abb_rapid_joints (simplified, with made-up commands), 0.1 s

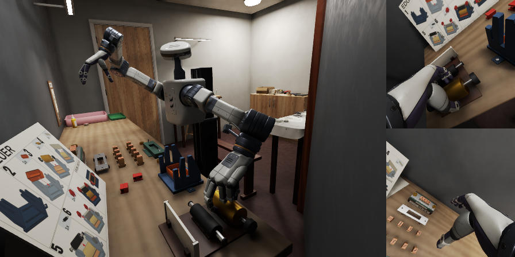R joints 123 5 -77 78 -97 101 -108, 516 72 383, 0 0 -100, 100 0 0, 96, tips 15 -12 123, 21 106 124, 4 106 125, -13 107 122, -28 104 102. L joints -39 62 67 75 87 -78 -41, 310 740 43, 0 0 -100, -100 1 0, 59, tips 15 -10 125, 24 -87 126, 6 -82 126, -10 -40 66, -21 -39 59. Torso joints 592. Base. Camera 584 1089 370, -47 -84 -26, -86 50 -6
T_ROB_R: MoveAbsJ [122.8,5.1,-77.4,78.2,-96.7,101.0,-108.0], v10, fine, tool0;
T_ROB_R: g_MoveTo 96.0;
T_ROB_R: Set_thumb [15.0,-12.0,123.1];
T_ROB_R: Set_index [21.1,105.6,124.2];
T_ROB_R: Set_middle [4.0,106.3,125.3];
T_ROB_R: Set_ring [-12.5,106.7,121.6];
T_ROB_R: Set_little [-28.1,104.4,102.2];
T_ROB_L: MoveAbsJ [-39.2,62.5,67.0,74.9,86.6,-78.1,-41.5], v10, fine, tool0;
T_ROB_L: g_MoveTo 59.5;
T_ROB_L: Set_thumb [15.1,-9.8,124.6];
T_ROB_L: Set_index [23.8,-86.8,125.9];
T_ROB_L: Set_middle [6.0,-81.8,125.9];
T_ROB_L: Set_ring [-9.8,-40.4,65.8];
T_ROB_L: Set_little [-21.4,-39.4,59.5];
Set_torso [592.4];
Set_base [0.0,0.0,0.0];

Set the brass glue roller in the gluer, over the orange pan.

T_ROB_L: MoveAbsJ [-39.1,62.0,66.5,75.1,86.5,-77.7,-41.7], v50, fine, tool0;
T_ROB_L: g_MoveTo 52.1;
T_ROB_L: Set_thumb [15.1,-13.8,124.6];
T_ROB_L: Set_index [23.8,-84.6,125.9];
T_ROB_L: Set_middle [6.0,-75.8,125.9];
T_ROB_L: Set_ring [-9.8,-40.4,65.4];
T_ROB_L: Set_little [-21.0,-39.5,59.3];
Set_base [0.0,0.2,0.0];
